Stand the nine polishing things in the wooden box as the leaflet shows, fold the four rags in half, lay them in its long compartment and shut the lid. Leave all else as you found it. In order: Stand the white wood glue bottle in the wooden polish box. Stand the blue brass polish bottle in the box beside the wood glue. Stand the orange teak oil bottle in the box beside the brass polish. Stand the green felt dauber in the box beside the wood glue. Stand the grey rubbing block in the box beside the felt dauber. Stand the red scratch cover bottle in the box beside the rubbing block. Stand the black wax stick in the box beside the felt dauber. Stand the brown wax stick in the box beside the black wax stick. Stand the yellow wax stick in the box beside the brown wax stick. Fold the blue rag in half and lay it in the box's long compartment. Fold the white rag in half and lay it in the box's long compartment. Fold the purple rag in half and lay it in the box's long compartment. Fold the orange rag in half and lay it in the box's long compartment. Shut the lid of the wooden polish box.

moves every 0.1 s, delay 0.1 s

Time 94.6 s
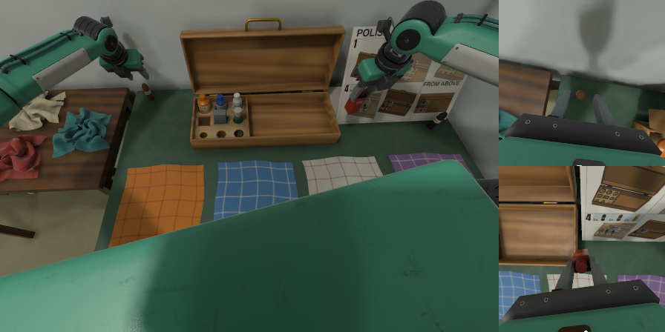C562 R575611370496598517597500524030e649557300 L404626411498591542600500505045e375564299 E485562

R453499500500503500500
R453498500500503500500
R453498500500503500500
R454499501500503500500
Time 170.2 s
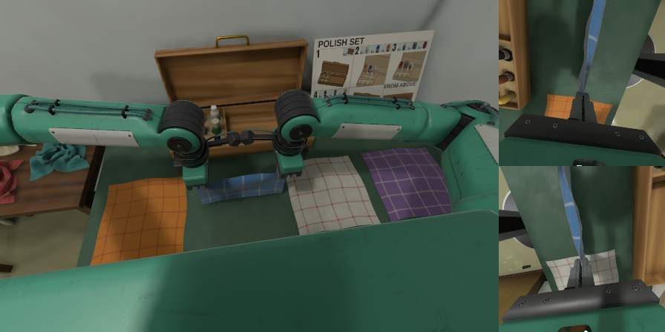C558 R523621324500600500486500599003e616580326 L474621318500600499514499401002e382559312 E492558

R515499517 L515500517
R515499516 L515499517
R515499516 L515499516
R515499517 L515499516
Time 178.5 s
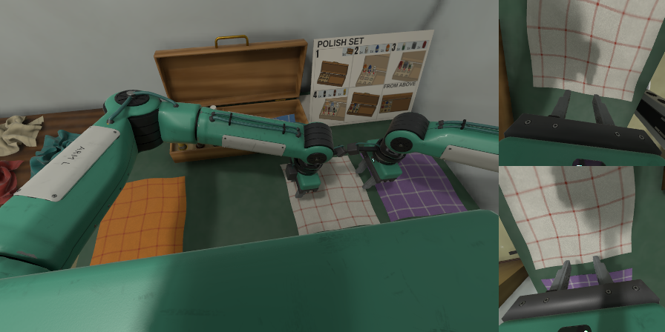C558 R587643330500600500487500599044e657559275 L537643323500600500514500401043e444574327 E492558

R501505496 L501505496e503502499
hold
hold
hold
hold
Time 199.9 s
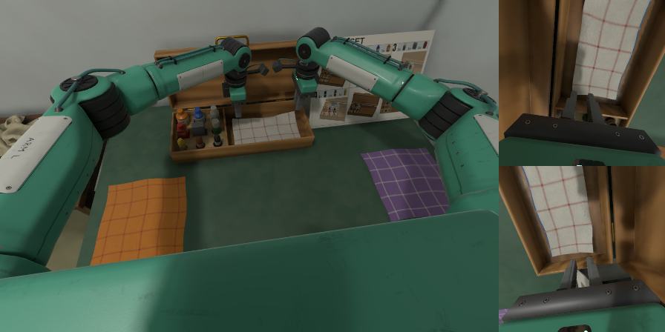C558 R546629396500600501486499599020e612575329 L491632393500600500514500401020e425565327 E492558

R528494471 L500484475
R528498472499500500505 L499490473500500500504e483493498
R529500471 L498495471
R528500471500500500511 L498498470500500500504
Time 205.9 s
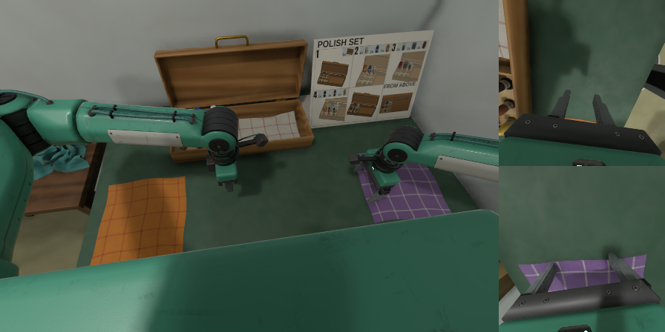C558 R591654331501600500486500599105e656563276 L487631324500600500514500401045e394567318 E492558

R470501495
R470501495
R469501494500500500497
R470501495
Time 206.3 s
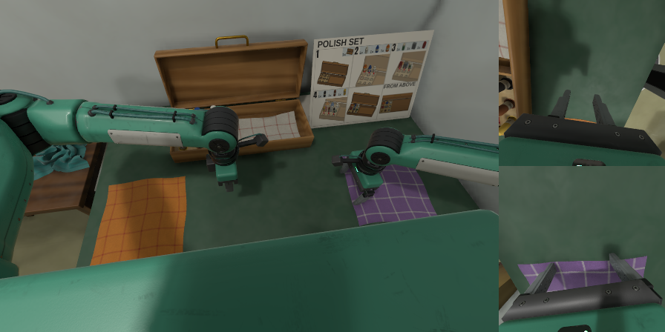C558 R579654329501600500486501599104e653569282 L487631324500600500514500401045e394567318 E492558

R470501495
R470501495
R470501494
R470501494
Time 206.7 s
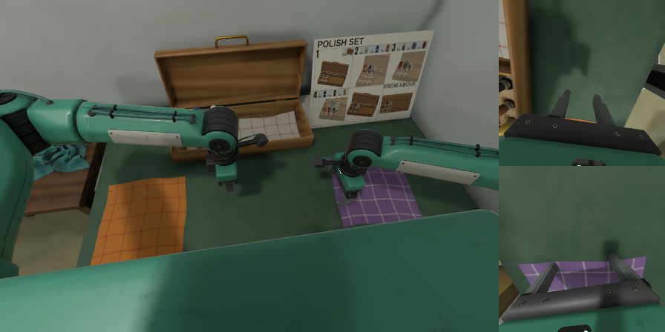C558 R568654327501600500486500599103e649575287 L487631324500600500514500401045e394567318 E492558

R470501495
R470501495501500501503
R470501495
R470501494
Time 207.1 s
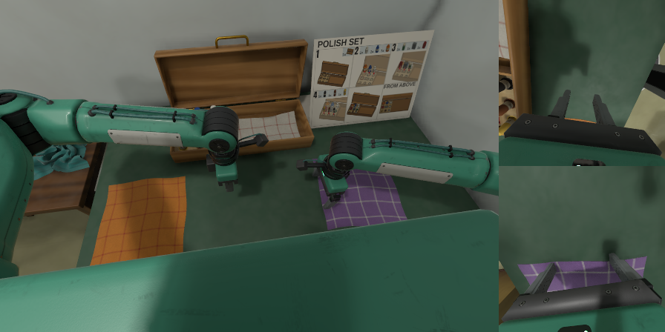C558 R556653326501600500486500599105e643583295 L487631323500600500514500401045e394567318 E492558

R471501495
R471501495
R474500496
R479500496
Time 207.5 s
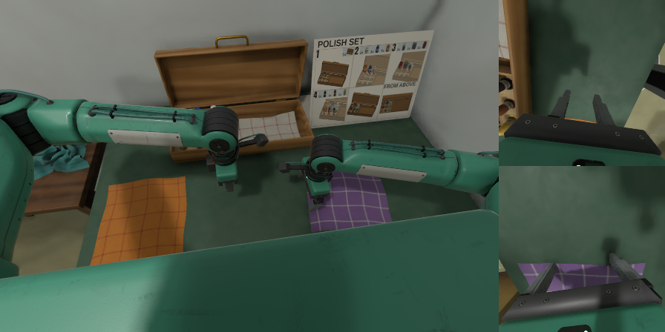C558 R545653324501600500485500599106e635590302 L487631323500600500514500401045e394567318 E492558

R483501497
R487501497
R492500498
hold
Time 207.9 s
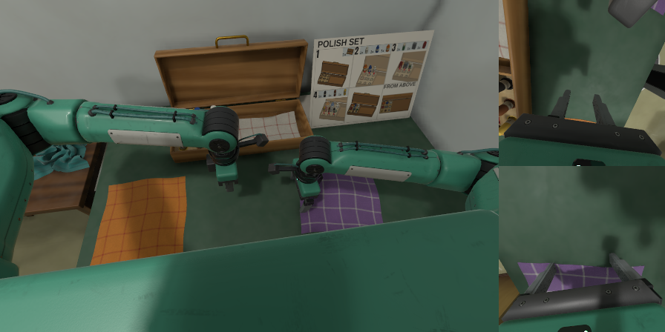C558 R539653323501600500485500599106e629594306 L487631323500600500514500401045e394567318 E492558

hold
hold
R498497500 L503500499
R499492499 L506501499
R500487499 L511501499
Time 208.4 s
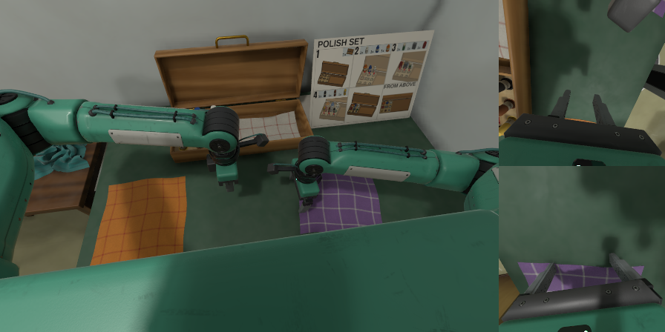C558 R538653323501600500486500599106e629594306 L488631323500600500514500401045e396567319 E492558

R502482499 L516501498500501500500
R510481498 L521502498500502500500
R518483498500500500494 L524502498501502500500
R525488498500501500500 L527502498501502500500
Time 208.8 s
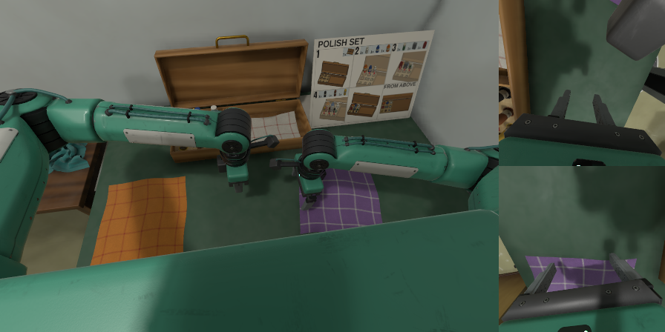C558 R541645323501600501486499599106e634589304 L496632323500600500512500401045e405569322 E492558

R529495497500502500490 L528503499500503500500
R531498496500503500500 L528503499500503500500
R531498497500503500489 L527503498500503500500
R531498497500504500500 L527503498500503500500
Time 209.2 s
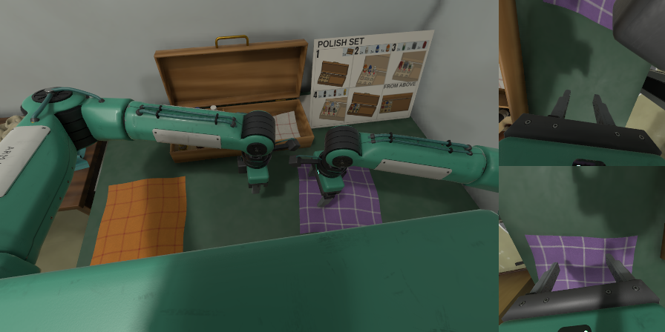C558 R554643322500600501489499599082e644580294 L508634323499600500508500400045e417571325 E492558

R531498496500504500489 L527503498500504499500
R532498497500504500500 L528503498500504499500
R531499497500504500489 L528503498501503500500e529501503
R531499496500504500500 L527503499501503500500e529500502
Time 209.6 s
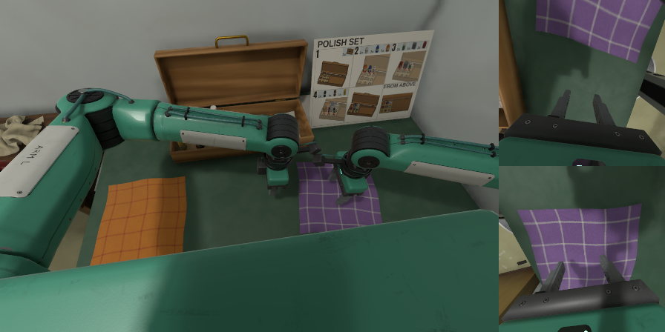C558 R568643321500600500495500600060e653570282 L521636322499600500502500400045e430572327 E492558

R531498497500504500491 L527503499500503499500e528501501
R530498497500504500500 L527505499500503499500
R530498497500504500495 L526507499501503500500
R531499497500504500500 L524509499500503500500
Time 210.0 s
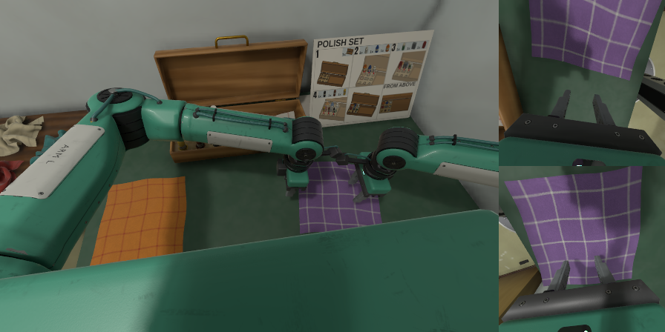C558 R582643320500600500501500600044e658558271 L533638322500600500498500400045e442574327 E492558

R529501497500504500500 L522511500
R524503499 L518511501500501499500
R518504500500501500500 L513510501501501499500
R512504500500501500500 L509508500501501500500
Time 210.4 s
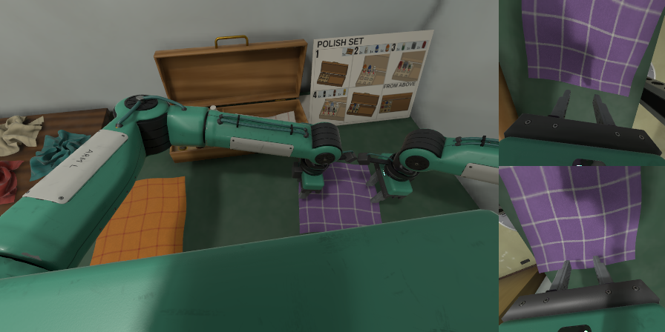C558 R593644320499600500506500600044e659552265 L541642323500600500495500400045e448576326 E492558

R508503500 L505505500
L502502499
R500500499 L500500499
hold
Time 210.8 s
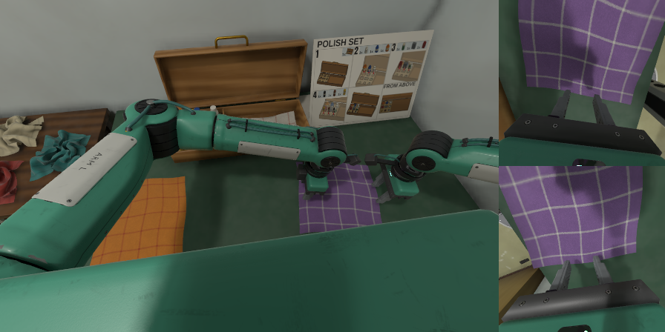C558 R597645320499600500507500600044e660550264 L544645323499600500494500400045e452578325 E492558

hold
R499501499 L500501499
R499504499501501500500 L501503499500501499500
R499507499 L503507500
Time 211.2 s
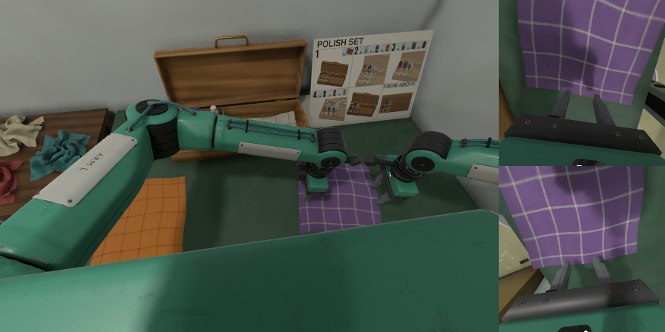C558 R597647320499600501507499600044e660550264 L545646323500600500494500400045e452578325 E492558

R499510499500500499500 L504510500500501500500
R499511499 L504511499500501500500
R500510499500501500500 L504510499
R499508498500501500500 L503508500500501499500
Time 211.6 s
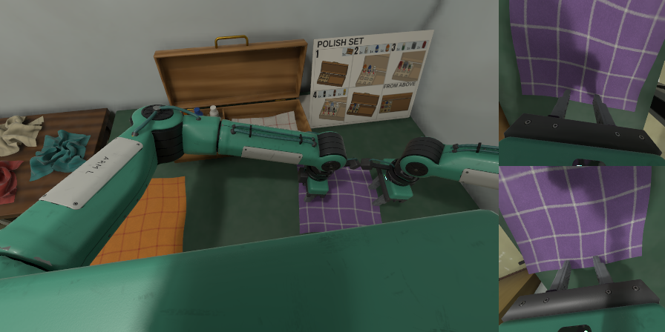C558 R597651320500600500508500600044e659553265 L547651323500600500493500400045e454581323 E492558

R499505498 L502505499
R499502499
hold
hold
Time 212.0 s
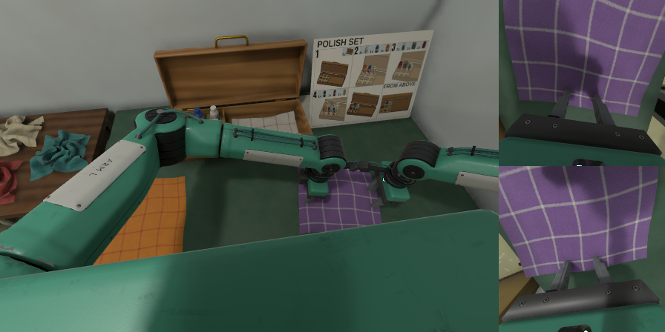C558 R597653320500600500508500600044e659554266 L548653323501600500492500400045e455582323 E492558

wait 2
R499500499 L500501500
R499501499 L500502500
R500502499 L499502499
R500502499 L499502499500500500497
hold
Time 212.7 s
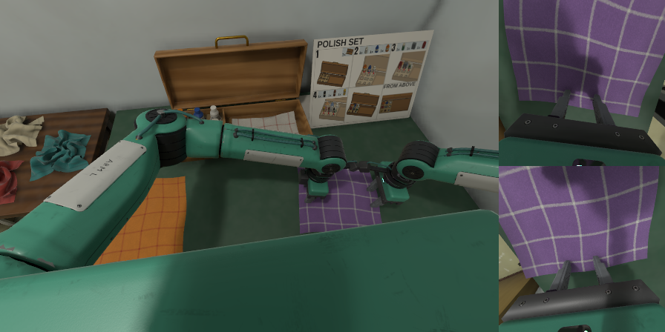C558 R597654320500600500508500600044e659554267 L548653324501600500492500400044e455582323 E492558

R500502499500500500490 L499502499500500500490
R500502499500500500490 L499503498500500500490
R500502499501500499490 L499502498499500500503
R500501500
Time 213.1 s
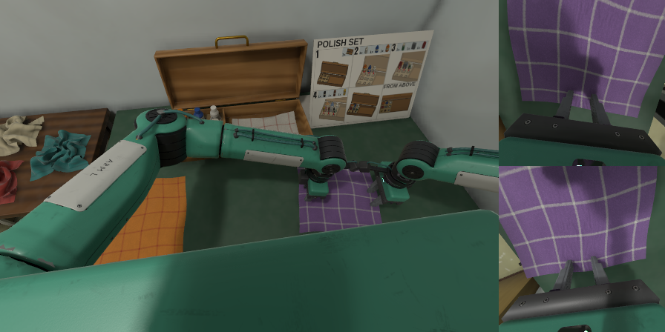C558 R597654320500600500508500600035e659554267 L548653324501600501492501400033e455582323 E492558

R500501500500500500491 L499502499500500500490
L499502500500500500490
L499502500500500500490
hold
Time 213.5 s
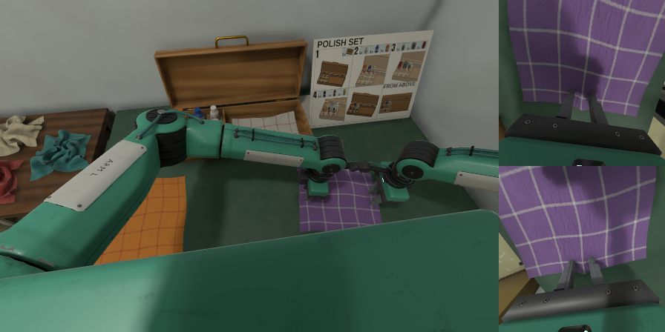C558 R597654320500600500508500600027e659554267 L548653324500600500492500400027e455582323 E492558

R499502500501500500492 L499502499499500500492
hold
R500501500 L499502498
hold
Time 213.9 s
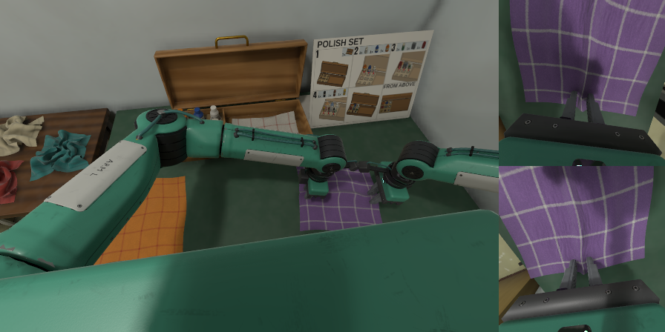C558 R597654320500600500508500600020e659554267 L548653324500600500492500400020e455582323 E492558

R499501500500500500492 L499502498500500500490
L499502498500500500490
L499502498500500500503
hold
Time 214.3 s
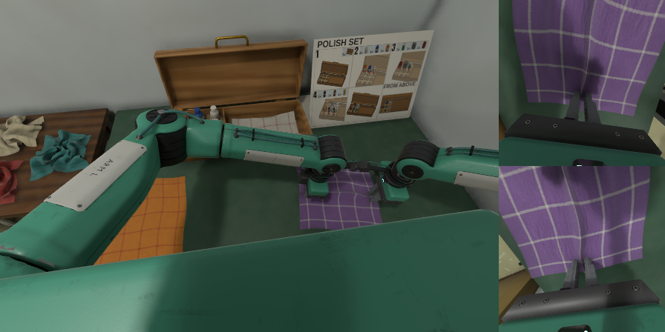C558 R597654320500600500508500600012e659554267 L548653324500600501492501400013e455582323 E492558

R500502499500500500494 L499502498499500500494
R500502499500500500494 L499502499499500500493
hold
hold
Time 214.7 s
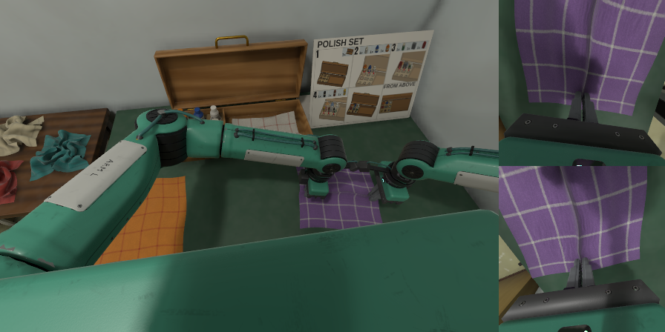C558 R597654320500600500508500600003e659554267 L548653324500600500492500400004e456582323 E492558

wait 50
R500499499 L499500498
R500496499 L499497498
R499491499500500500495 L499492499
R499486498 L499486499500500500495
R499482498 L499482499
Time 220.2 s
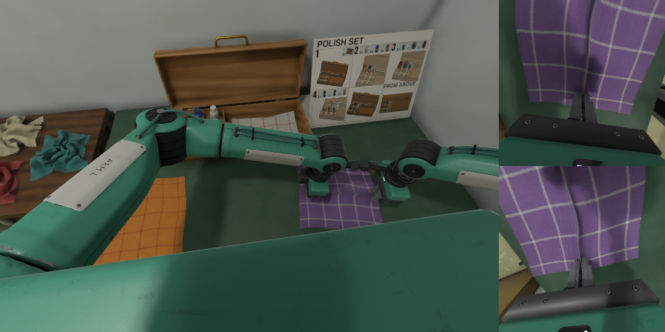C558 R597652320500600500508500600003e659553266 L548651323500600500492500400003e455581323 E492558

R499479499 L499480499
R499478499 L500478499
R499477499 L500477499
R499477499 L499477499
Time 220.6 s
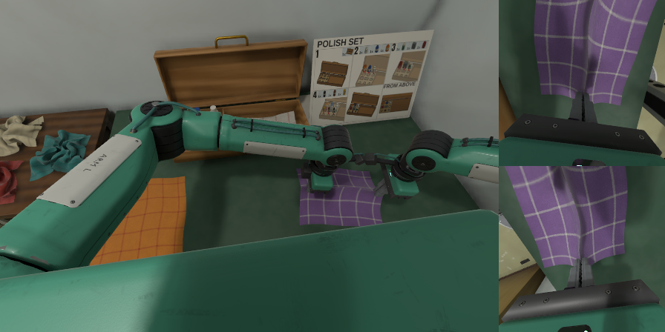C558 R597642320500600500508500600003e660548262 L548642323500600500492500400002e454576325 E492558

R499477499 L499478499
R499477499 L499478499
R499477499 L500477499
R500478499 L499478499500499500500e501487503
